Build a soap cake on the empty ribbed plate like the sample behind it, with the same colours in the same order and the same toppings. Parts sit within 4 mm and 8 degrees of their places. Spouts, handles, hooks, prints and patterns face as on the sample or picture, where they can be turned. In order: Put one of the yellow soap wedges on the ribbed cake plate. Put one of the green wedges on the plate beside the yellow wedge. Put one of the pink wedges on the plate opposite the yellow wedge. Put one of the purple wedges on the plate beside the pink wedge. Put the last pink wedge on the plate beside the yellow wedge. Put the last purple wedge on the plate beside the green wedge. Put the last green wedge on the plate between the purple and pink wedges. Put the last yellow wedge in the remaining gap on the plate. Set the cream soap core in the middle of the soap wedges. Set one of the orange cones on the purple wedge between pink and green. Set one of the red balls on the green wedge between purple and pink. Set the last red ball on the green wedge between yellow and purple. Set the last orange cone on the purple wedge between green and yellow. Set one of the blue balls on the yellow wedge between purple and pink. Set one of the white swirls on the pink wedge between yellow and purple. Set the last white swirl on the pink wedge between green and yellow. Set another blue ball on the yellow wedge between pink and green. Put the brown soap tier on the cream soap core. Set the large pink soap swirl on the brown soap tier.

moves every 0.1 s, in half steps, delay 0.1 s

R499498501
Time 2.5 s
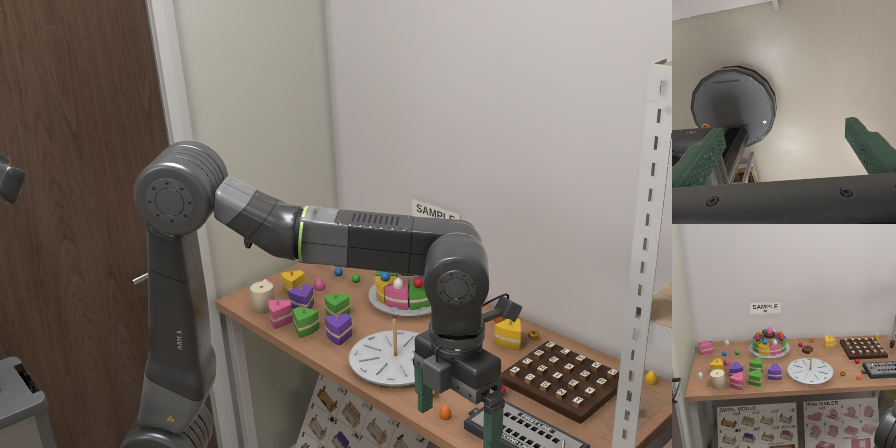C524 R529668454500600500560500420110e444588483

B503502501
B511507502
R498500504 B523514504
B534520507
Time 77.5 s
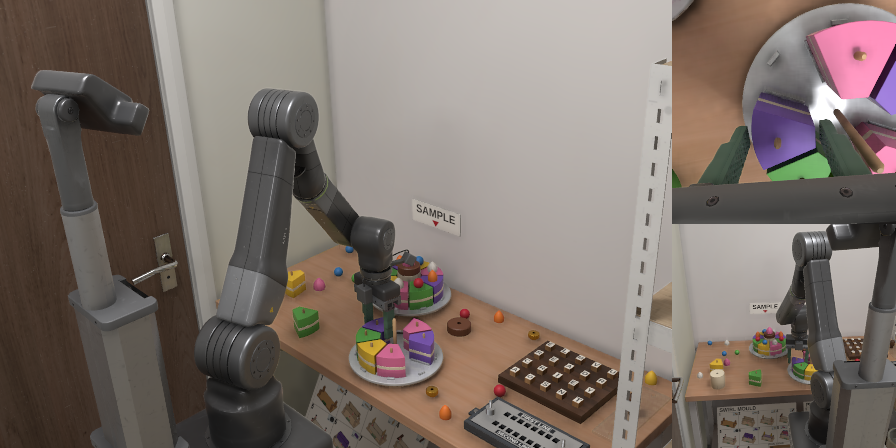C524 R509733622500600500556500417063e469597588

R448458527500498500500
R427476539500496500500
R414492546
R410502547500496500500
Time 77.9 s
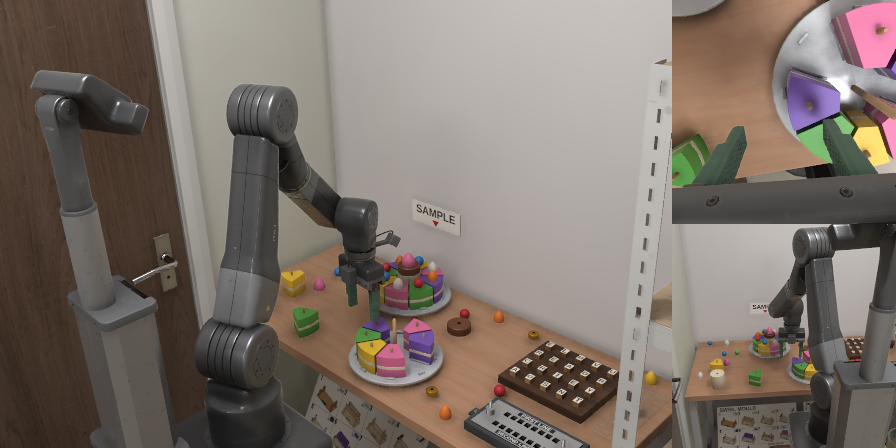C524 R499724627500600500558500419070e460594584

R410508550
R410512550501496501500
R414516549501496501500
R420516543501496501500
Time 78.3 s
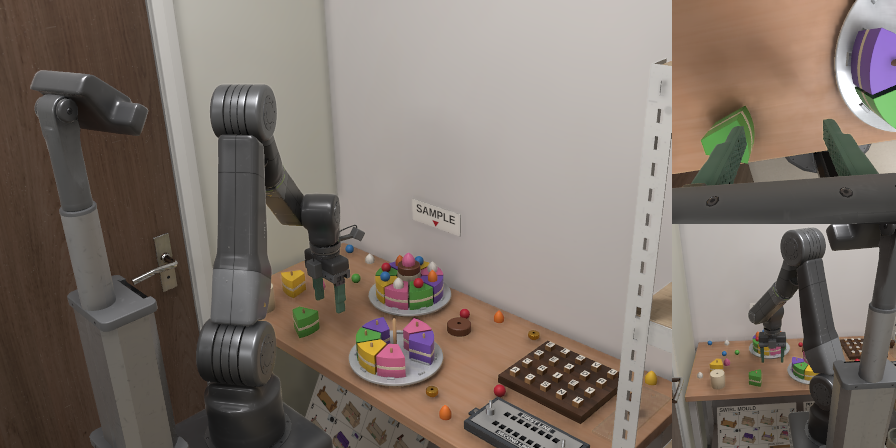C524 R480725638500600500560499420070e452594588

R435514534
R456510523501498501500
R477506511
hold
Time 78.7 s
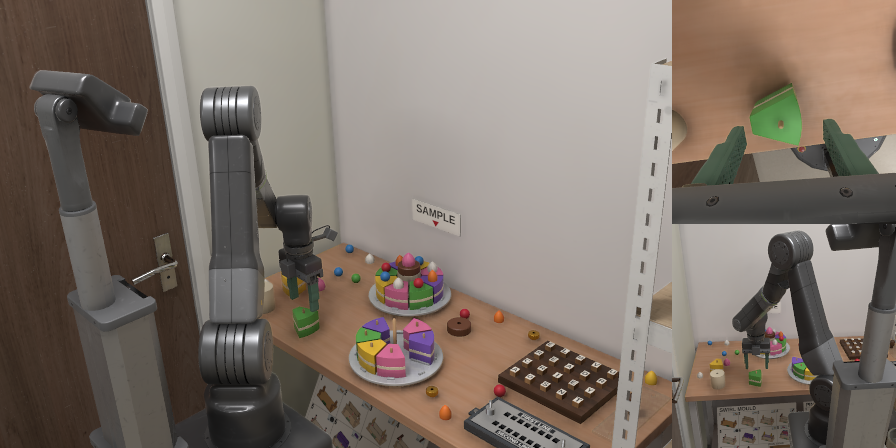C524 R466728646500600500562500422070e446596593

hold
R501498499
hold
hold
hold
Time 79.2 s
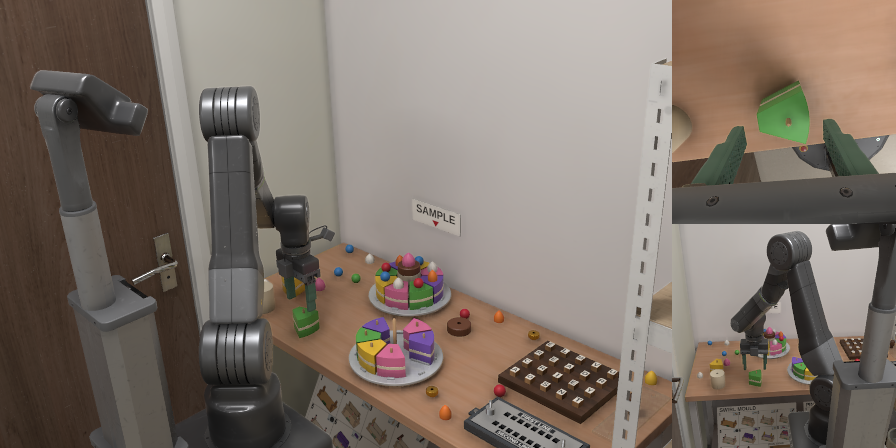C524 R465729646500600500562500422070e445596594

R503498497
hold
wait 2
R500516500500498500500
R500532500
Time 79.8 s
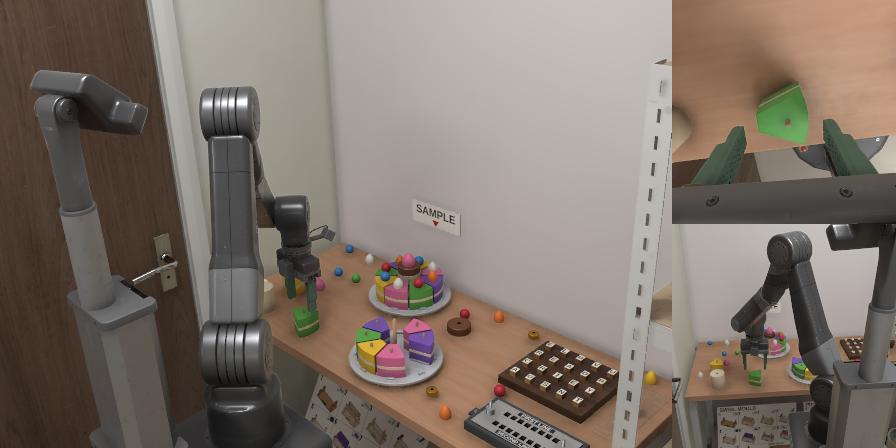C524 R465729646500600500562500422070e446596594

R500544500500498500500
R499546499
R500538497
R500526497
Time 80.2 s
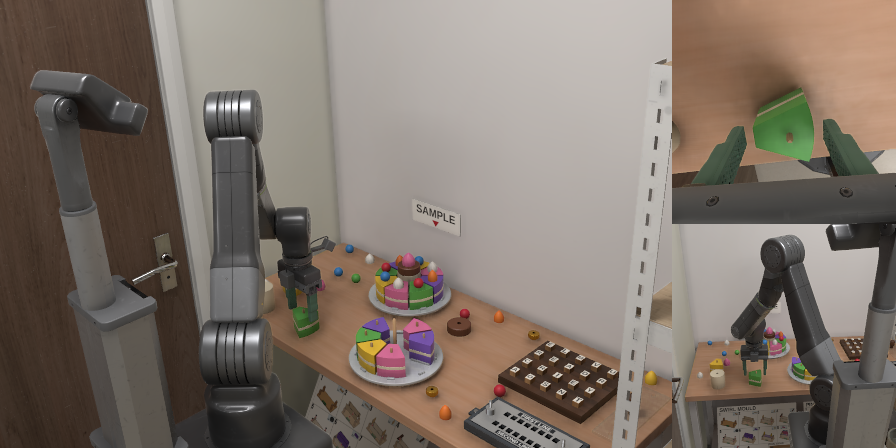C524 R465737647500600500563500422070e446600601

hold
R500502497
hold
R501500499500500500460
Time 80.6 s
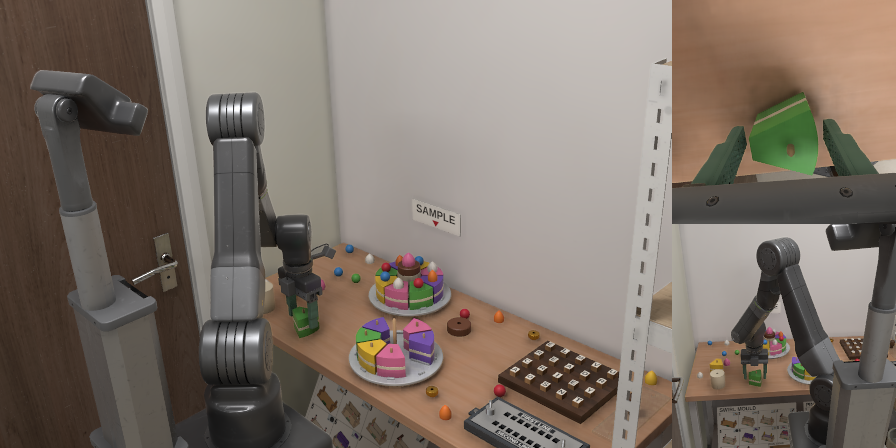C524 R465741647500600500563500422070e446602604

R501500499500500500460
R500498497500500500460
hold
R500498497500500500460
R501500499500500500490
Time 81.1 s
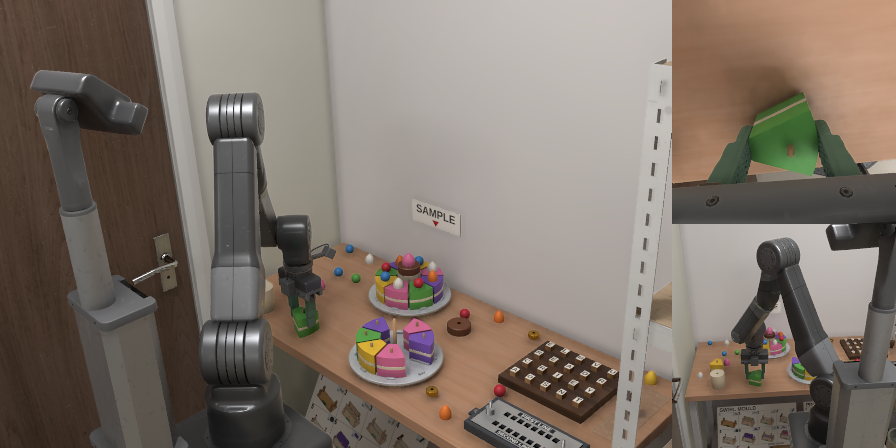C524 R465741647500600500563500422053e446602604

R501498499500500500490
R500498497500500500490
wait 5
R504478496
R510456490
R529438475500502500500
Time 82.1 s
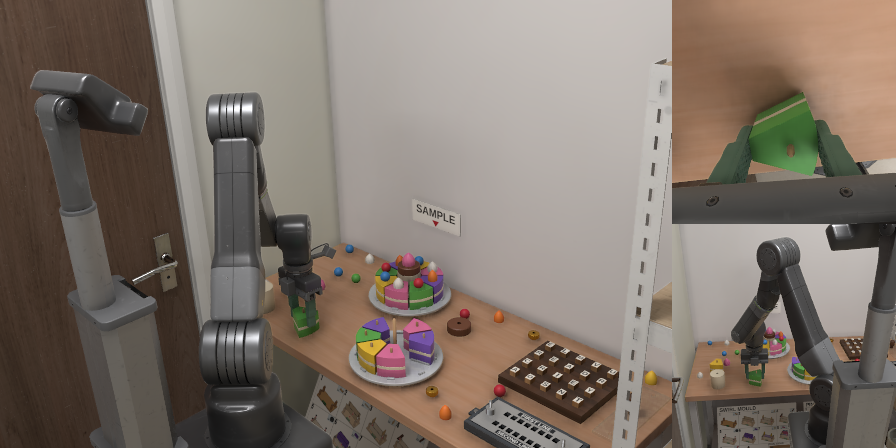C524 R465739647500600500563500422053e446601603

R548432460
R561430451500502500500
R566434445500502500500
R569440442500504500500
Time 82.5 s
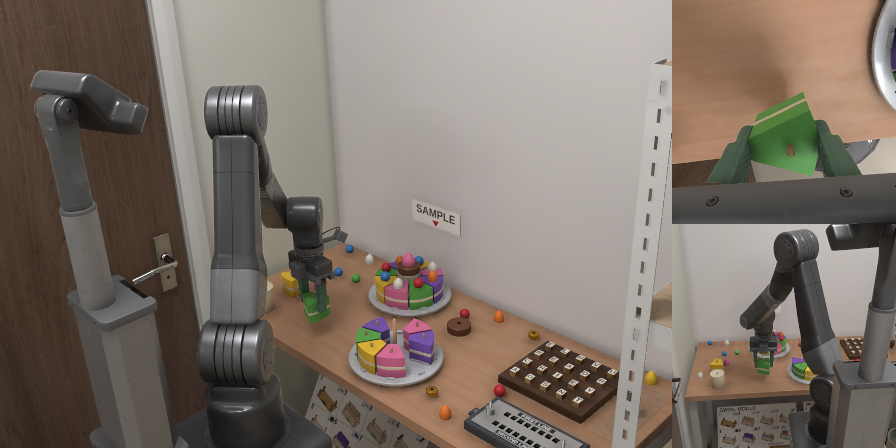C524 R474726639500600500562500422053e449594588

R572446440
R574450438499502499500
R577452438499502499500
R578456437
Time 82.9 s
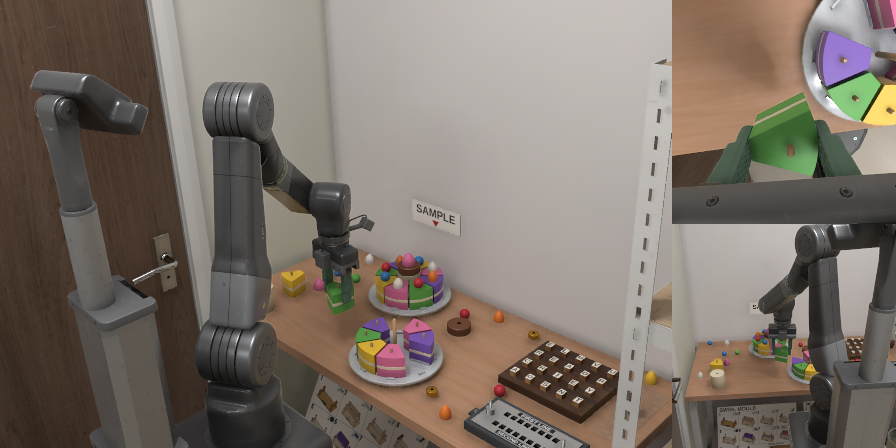C524 R489714627499600500561501421053e452589573

R579462435499504499500
R582472436
R584480434
R584496434499502499500
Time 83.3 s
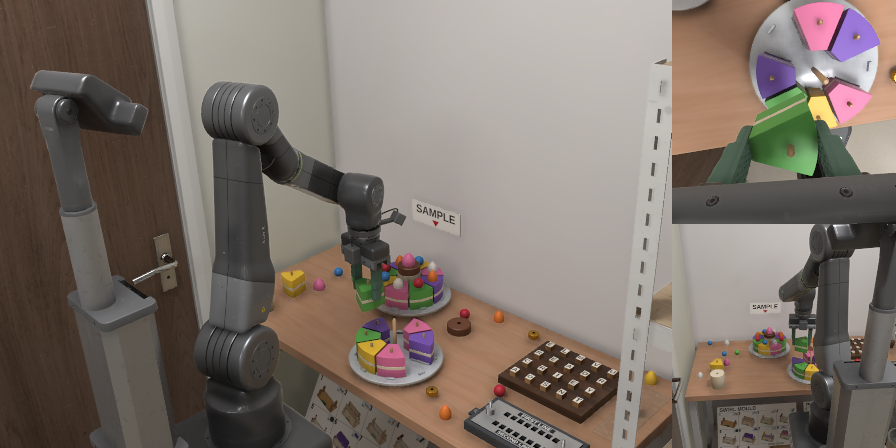C524 R506706613499600500559501419053e455588565

R579514438500504497500
R565540449
R548558460500502500500
R527562477
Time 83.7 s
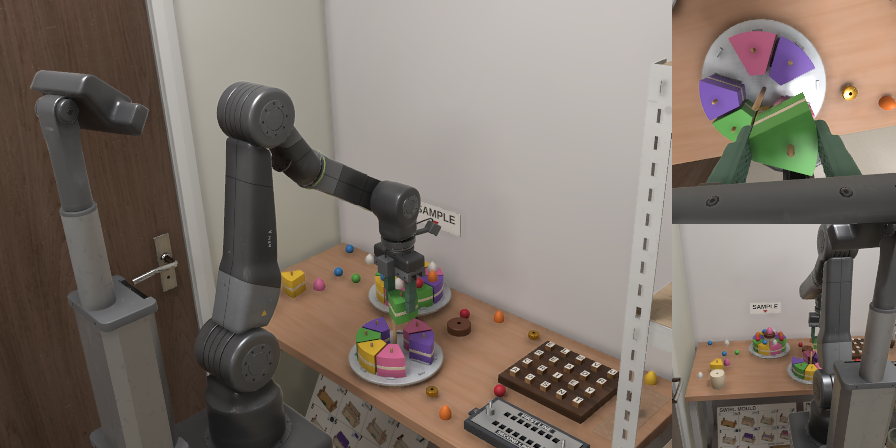C524 R522709601500600501557500418053e462589565

R512550492
R501528499499500499500
hold
hold
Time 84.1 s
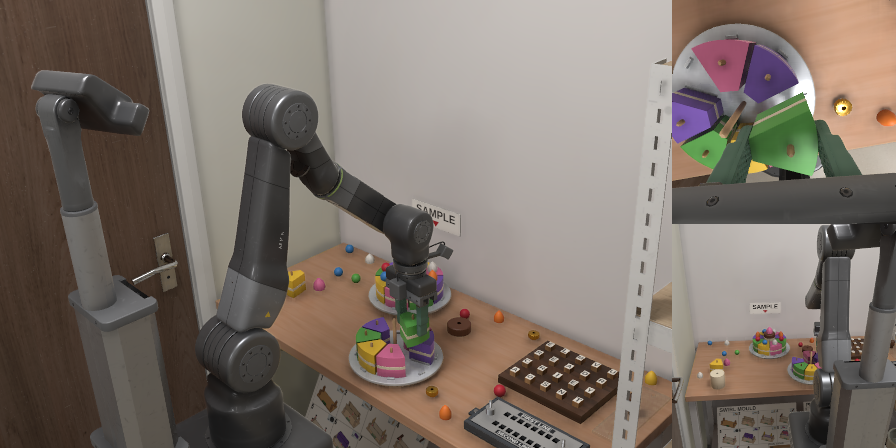C524 R526719598500600500557500418053e470592570

hold
hold
hold
R497498500
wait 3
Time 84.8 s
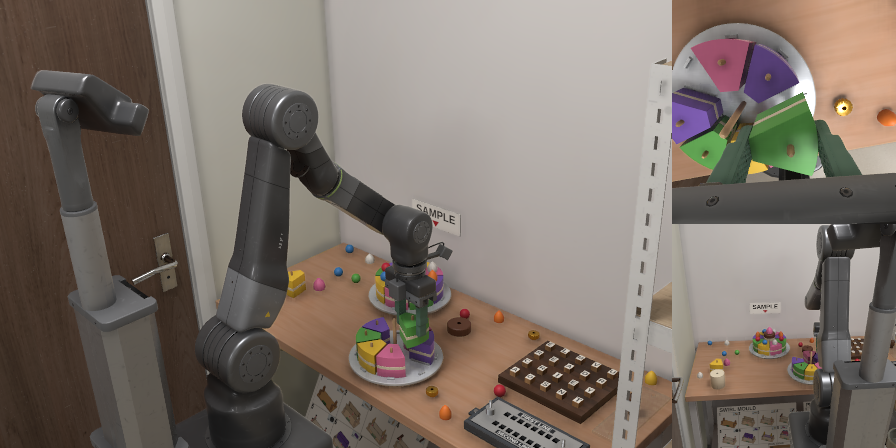C524 R526719598500600500557500418053e470592571

R499518499
R499540499
R499558499
R500562500
R499552499
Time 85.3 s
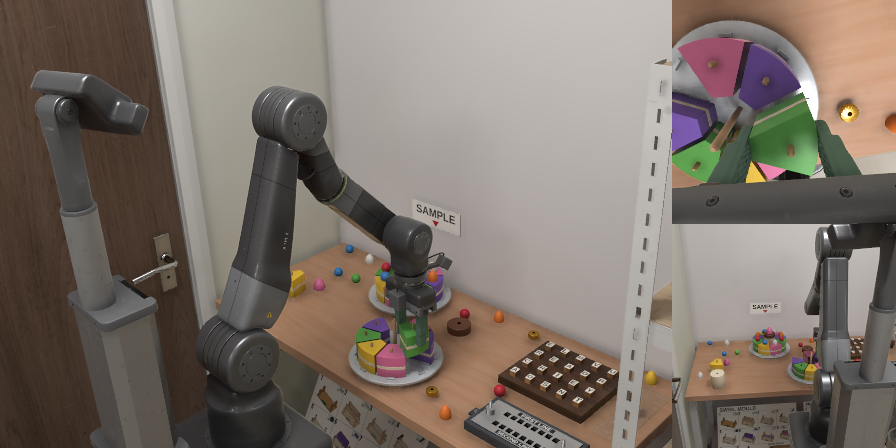C524 R526727598500600500557500418053e475594575

R497538500
R497524500
R499516499
hold
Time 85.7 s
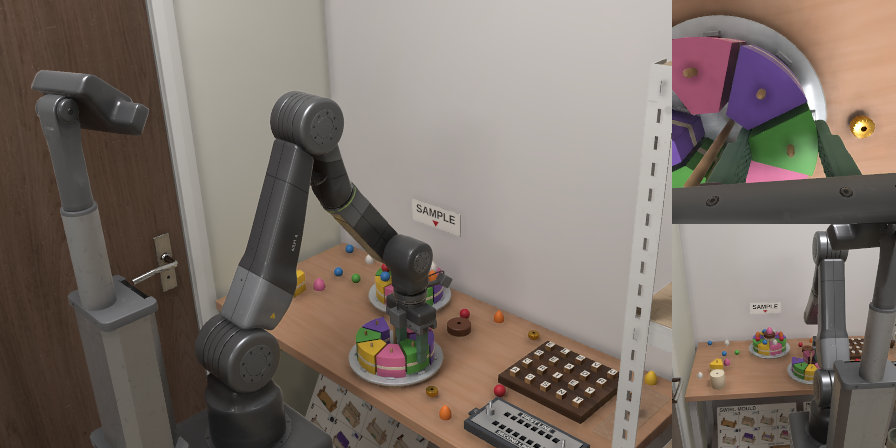C524 R526736598500600500557500418053e481598580

hold
hold
hold
R499500499500500500510
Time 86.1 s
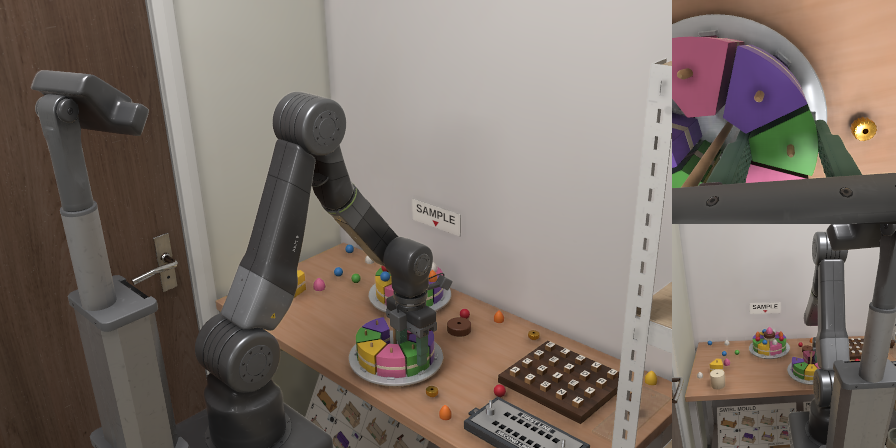C524 R526737598500600500557500418053e482599581

hold
hold
hold
hold
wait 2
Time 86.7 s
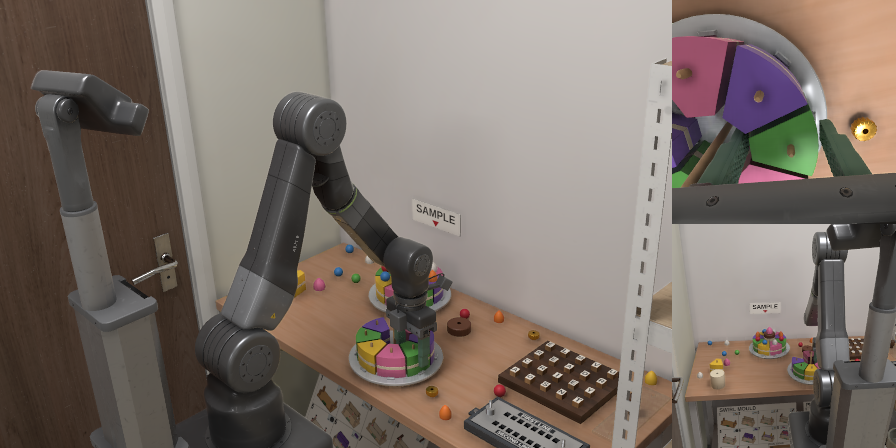C524 R526737598500600500557500418063e482599581

hold
R499476501
R499448501500500500507
R497420500500496500500
R494406503500490500500
R481410524500480500500
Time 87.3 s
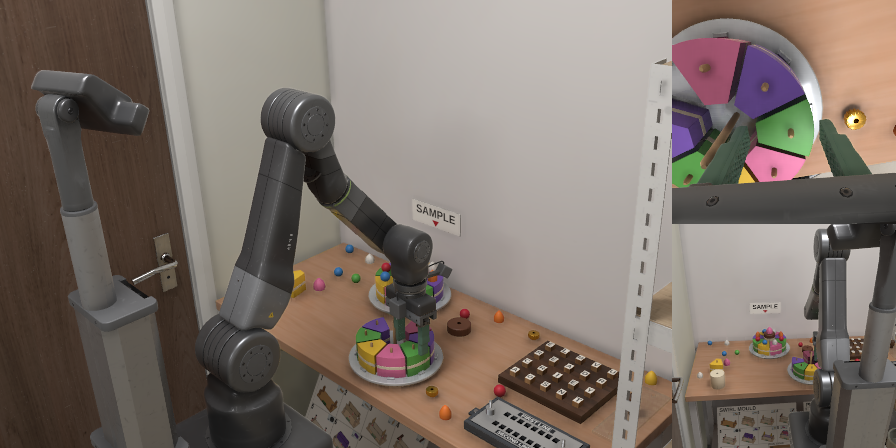C524 R526728598500600500558500418063e475595575

R466426546500470500500
R449452568500464500500
R440474582500462500500
R436492589500460500500
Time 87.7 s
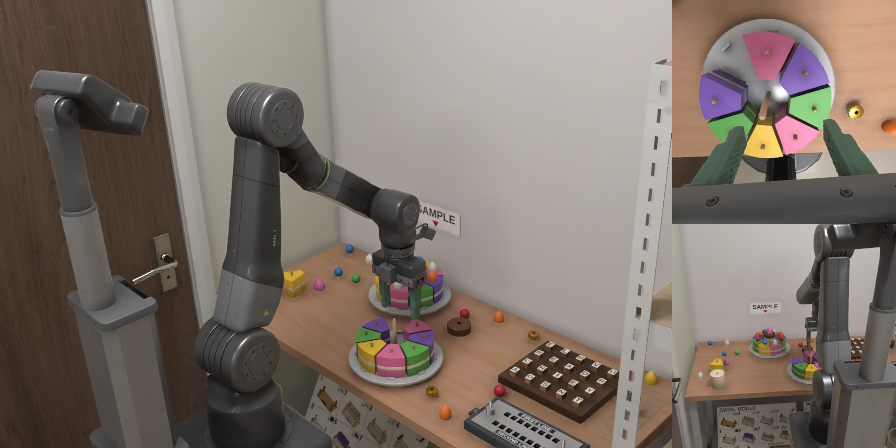C524 R519712607500600500573500431070e463590569

R434502590500460500500
R434510590501462501500
R436514589501462501500
R437518590501460501500
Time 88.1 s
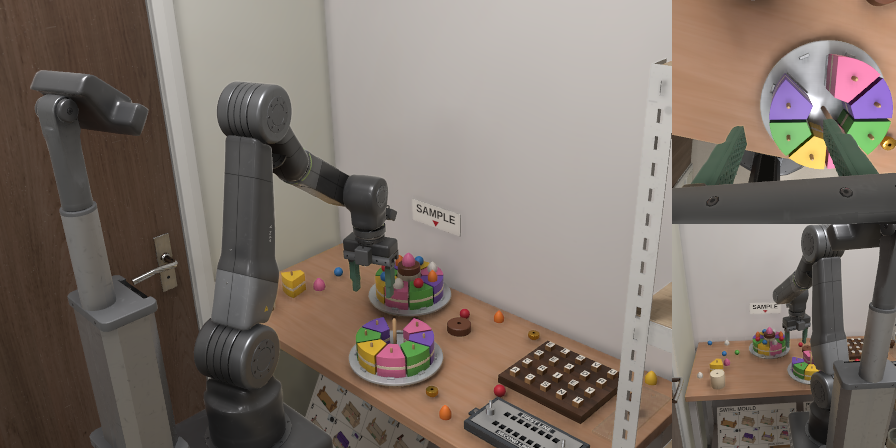C524 R505711626501600499589499455070e459591576

R437522590501460501500
R436524589501462501500
R437524588501462501500
R437524588500462500500
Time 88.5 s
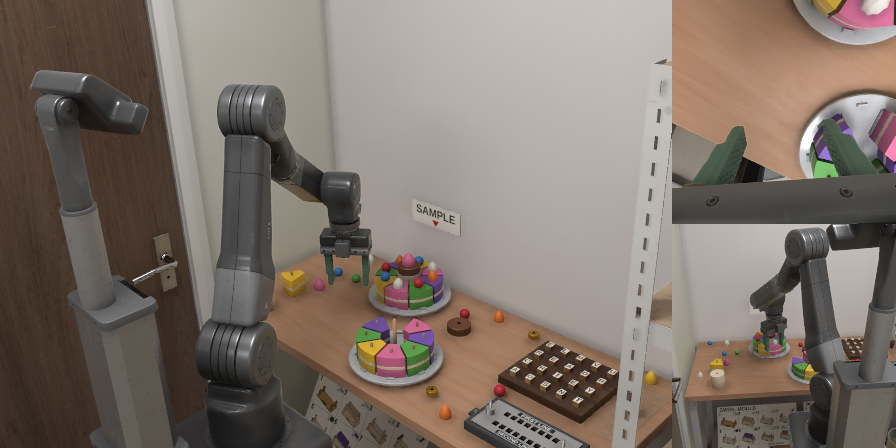C524 R492716646500600499599500483070e456595588

R437526588500462500500
R436526586501460501500
R437526585501460501500
R438524586503462500500
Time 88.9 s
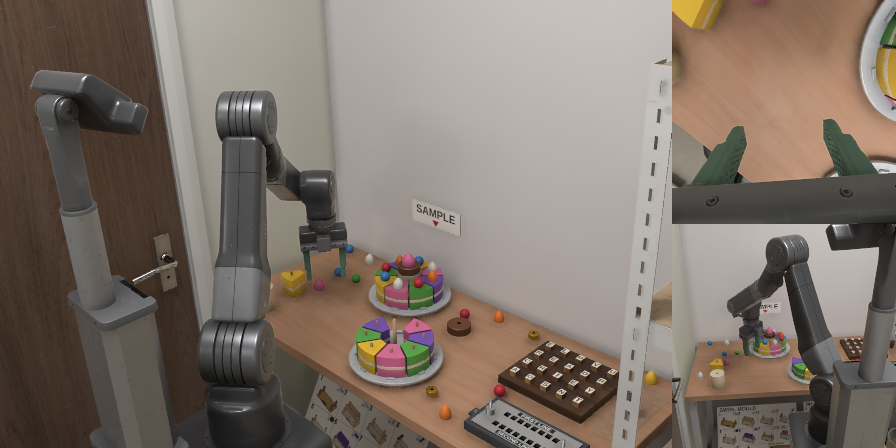C524 R478721665500600499599500512070e451601602

R438524586503462500500
R439520583501462501500
R443518576501466501500
R455512563501472501500
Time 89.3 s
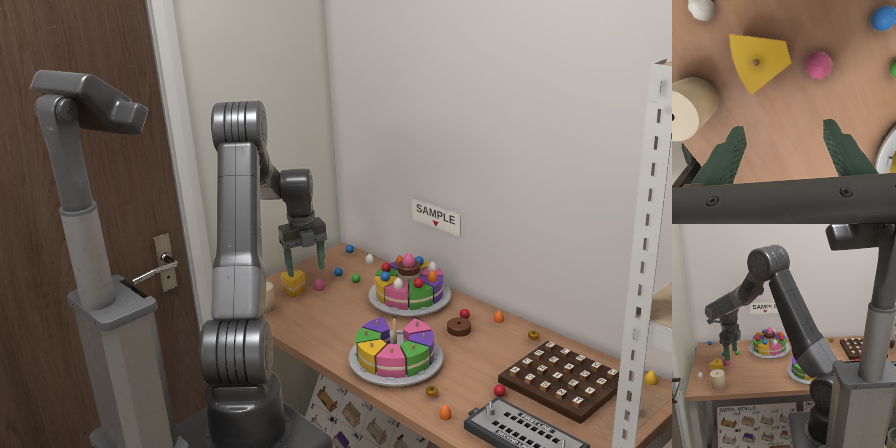C524 R465727684500600499592500540070e445610615

R466506546501480501500
R482502522503490500500
R494500506501496499500
hold
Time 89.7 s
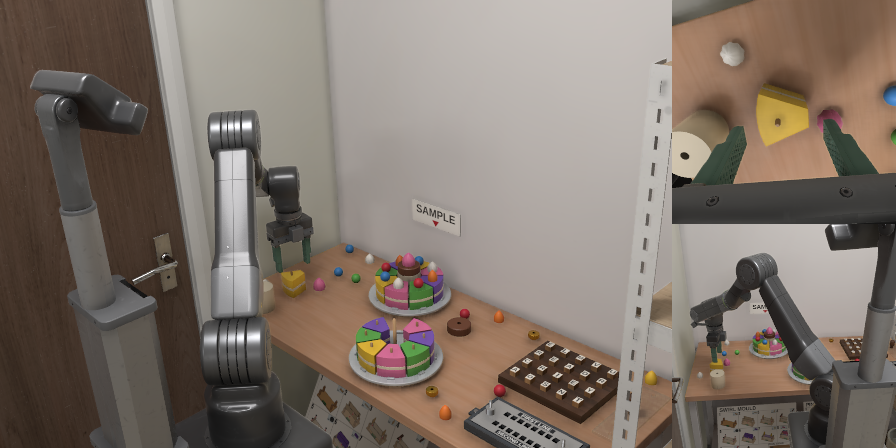C524 R457729695500600500585500553070e442615621

hold
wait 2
R502496496
R503496494
hold
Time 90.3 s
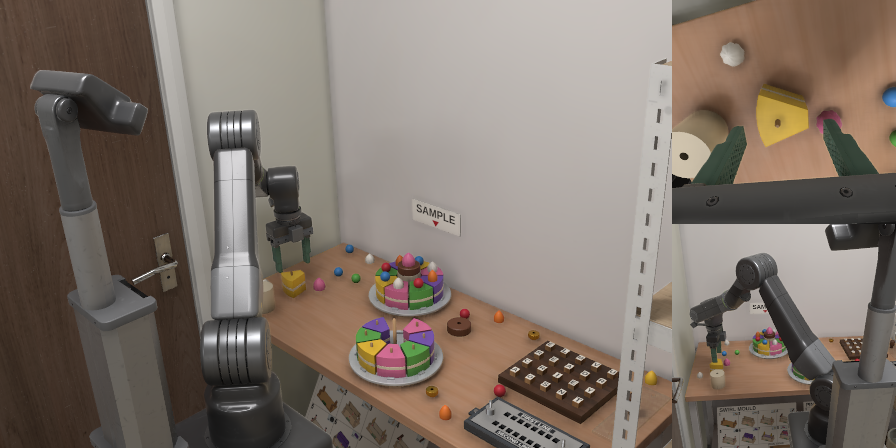C524 R458729695500600500584500554070e442615621

hold
hold
R497514497500502500500
R496532498
R496544498
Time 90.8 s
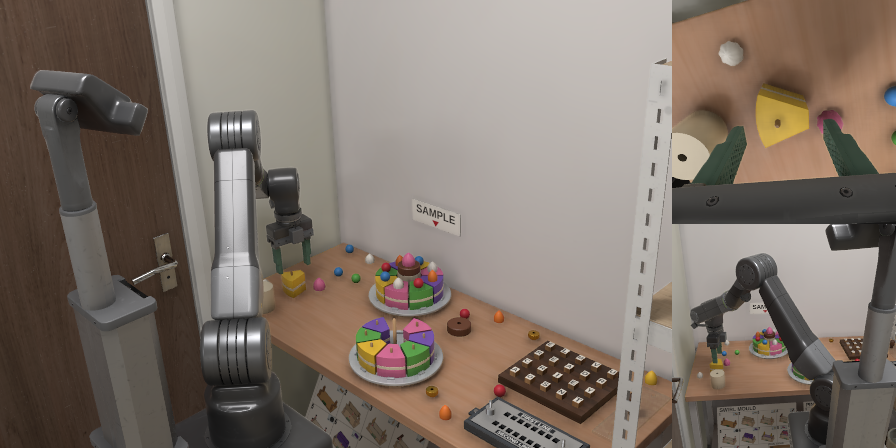C524 R458731694500600500585500553070e442616621

R499546499
R500536497
R500524497
R500510497
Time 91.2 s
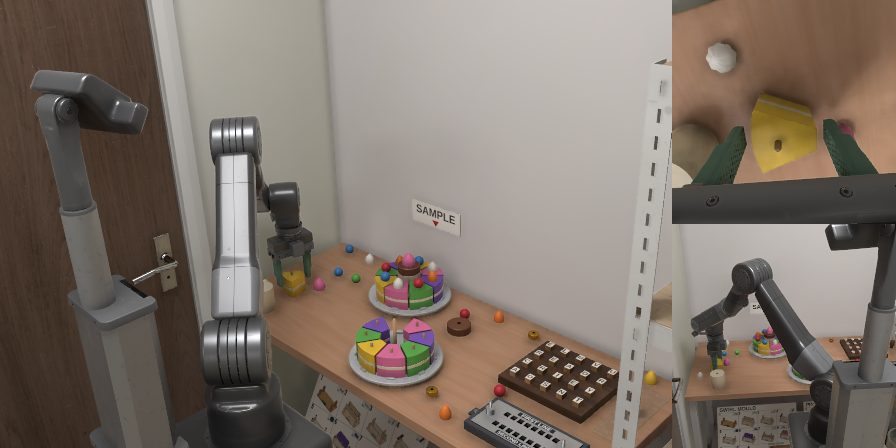C524 R457740694500600500585500553070e442620626

hold
hold
R499498499501500501460
R499498499500500500460
R500498497500500500460
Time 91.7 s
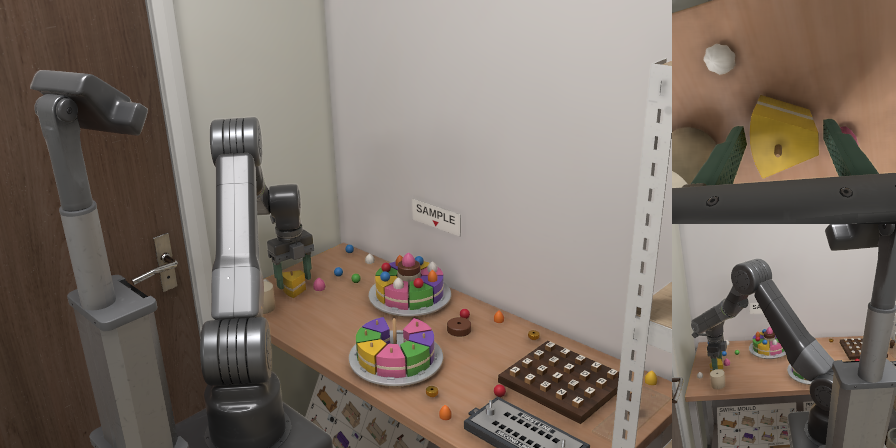C524 R457741695500600500585500553070e442621626

R500498497500500500460
R500498497500500500490
R500498497500500500490
R500498497500500500490
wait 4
R500482497501506501500
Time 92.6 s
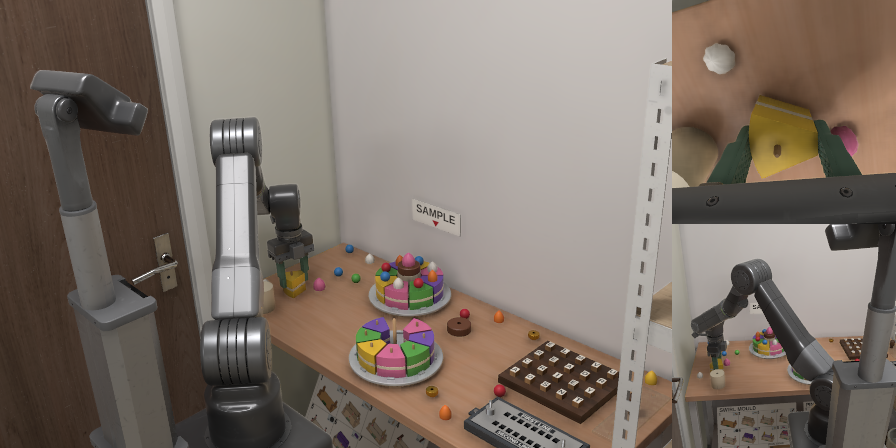C524 R457741694500600500585500553053e442621626

R503466494501512501500
R509456489500522500500
R515456481500530500500
R523458472500534500500
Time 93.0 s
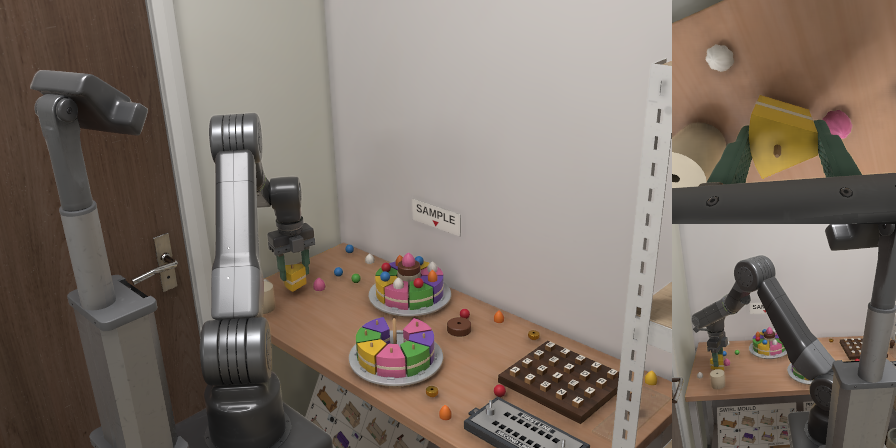C524 R458734693500600500591500542053e442618623

R529462464500536500500
R532468461500538500500
R534474460500538500500
R535478458500536500500
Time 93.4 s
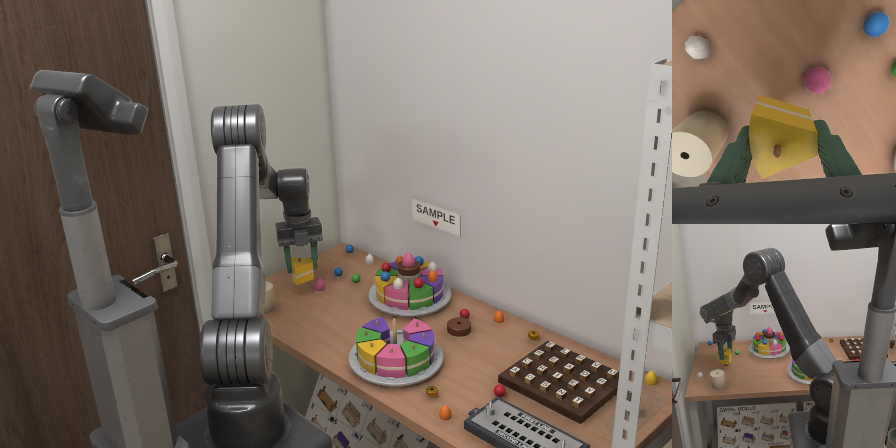C524 R465727686500600500599500516053e445611616

R535480458500536500500
R536482457500538500500
R536484457499538499500
R536484457499536499500
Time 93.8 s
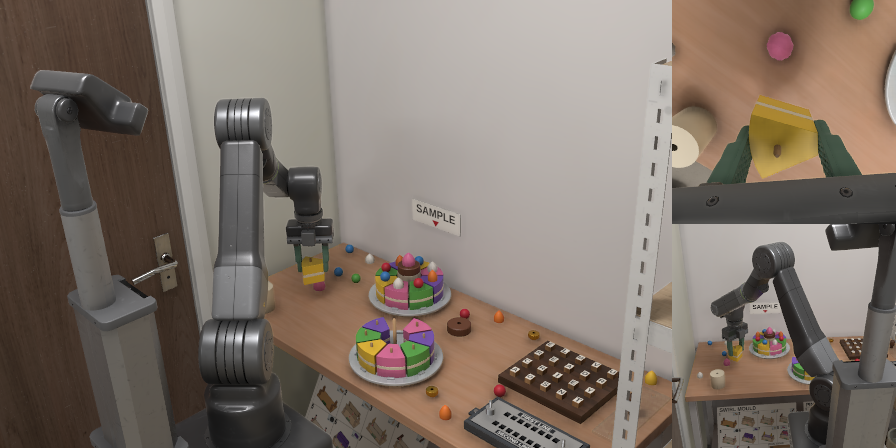C524 R472723678500600501599500488053e449606610

R535486456500536500500
R537488454500536500500
R538490456500538500500
R538490456500538500500
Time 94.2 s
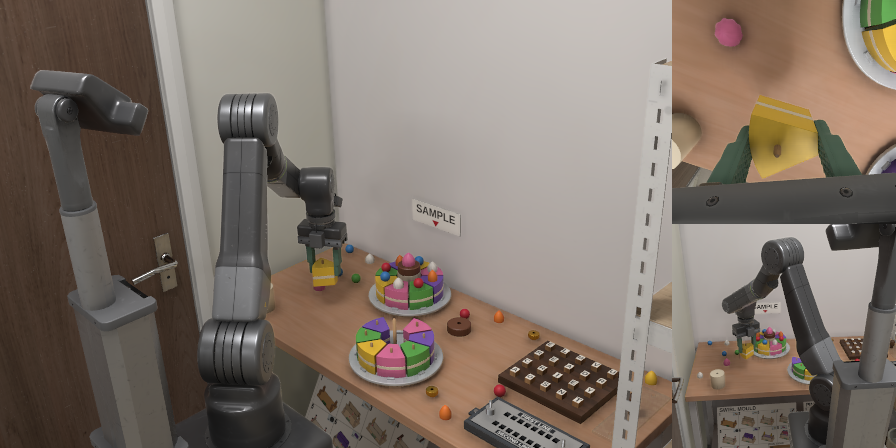C524 R480721668500600500593500462053e452603604

R538490456500536500500
R538492456500536500500
R538492456500538500500
R538494456500538500500
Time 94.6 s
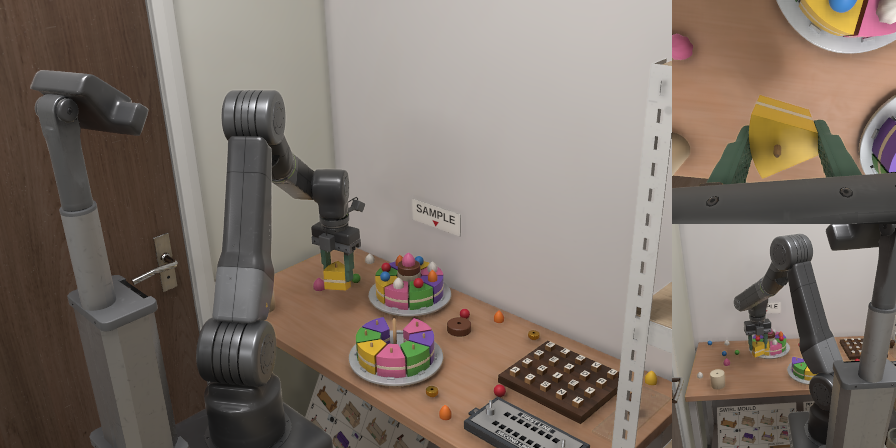C524 R488720659500600500578500438053e455600599

R537494454500536500500
R537494454500536500500
R538494456500536500500
R536494457499536499500
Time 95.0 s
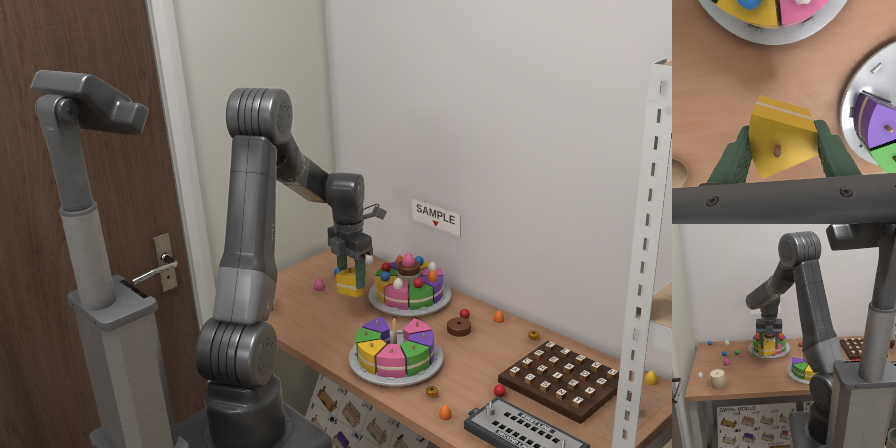C524 R496719650499600500558501419053e459598594

R538496456499538499500
R538498456500538500500
R538498456500536500500
R535498456500536500500
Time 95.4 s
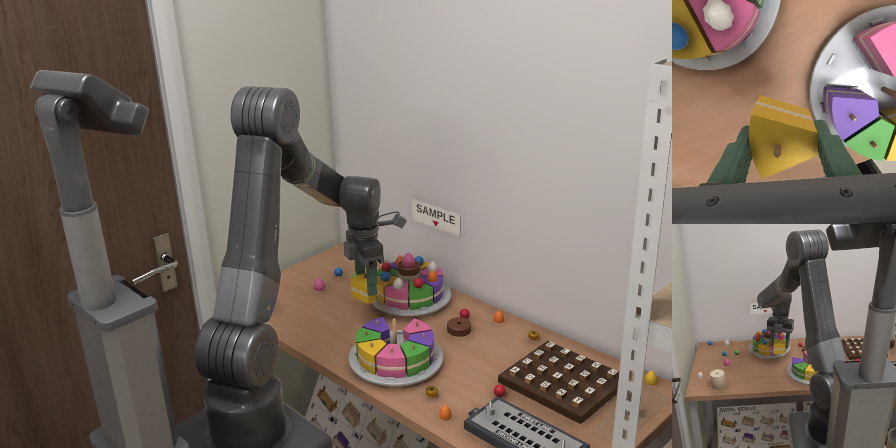C524 R505718641500600500534500406053e462596589

R535498456500538500500
R538498456500538500500
R538500456499536499500
R535502458499534499500
